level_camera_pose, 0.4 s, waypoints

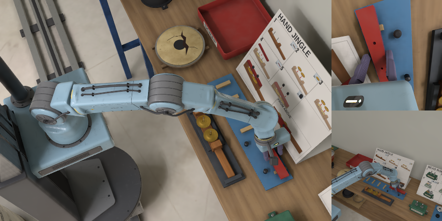R 195 1426 534, 14 93 -33, -92 0 -38, 40. Camera 1454, -9 89 45, 99 10 0
R549856383514593467408500462040

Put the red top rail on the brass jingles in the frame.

R549857383514593467408501462022
